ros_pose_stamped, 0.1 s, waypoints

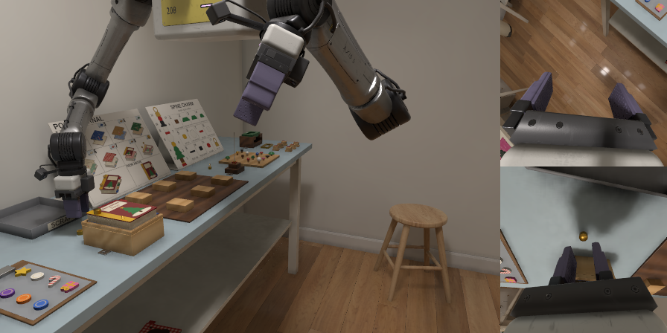R 309 -231 69, 0 0 -100, -82 -57 0, 29. L 330 380 383, 55 -8 -83, -63 -70 -34, 94. Base. Camera 758 720 443, -75 -61 -26, -63 78 -1
right_pose: {position: {x: 0.3088, y: -0.2308, z: 0.0687}, orientation: {x: -0.885, y: 0.465, z: 0.002, w: 0.002}}
right_gripper: {position: 0.0291}
left_pose: {position: {x: 0.3301, y: 0.3803, z: 0.3835}, orientation: {x: -0.878, y: 0.381, z: -0.280, w: 0.075}}
left_gripper: {position: 0.0940}
base: {forward: 0.0000, left: 0.0000, turn_left: 0.000}

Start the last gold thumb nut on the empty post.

right_pose: {position: {x: 0.3099, y: -0.2311, z: 0.0642}, orientation: {x: -0.911, y: 0.411, z: 0.002, w: 0.002}}
left_pose: {position: {x: 0.3301, y: 0.3804, z: 0.3836}, orientation: {x: -0.878, y: 0.381, z: -0.280, w: 0.075}}
base: {forward: 0.0000, left: -0.0001, turn_left: 0.000}
